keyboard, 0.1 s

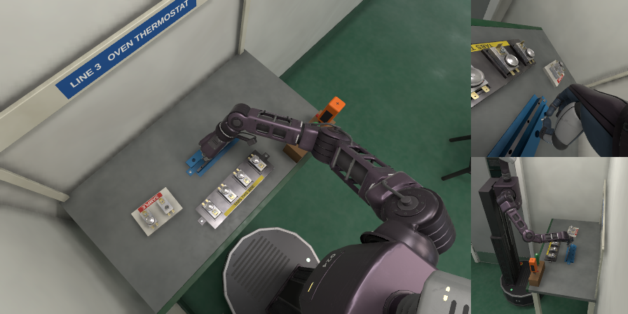R -25 932 325, -16 97 16, -69 0 -72, 1, tips 14 27 91, 16 44 92, 6 37 57, -8 34 51, -18 34 46. Base. Camera 1824, 6 95 32, 100 -6 0

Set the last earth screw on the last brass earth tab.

> a1 f1 w1 x1 B -4 0 -0.1
